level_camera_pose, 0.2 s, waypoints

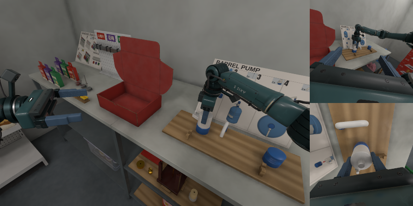R 223 419 496, 0 100 0, -46 0 -89, 55. L -206 231 330, 96 7 27, 26 1 -96, 110. Base. Camera 1353, 0 57 82, 100 0 0
R556605374500600500454500411055 L449558333596507527526501404110 B500500500

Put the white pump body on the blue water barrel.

R557590374500600500454500411045 B501500500
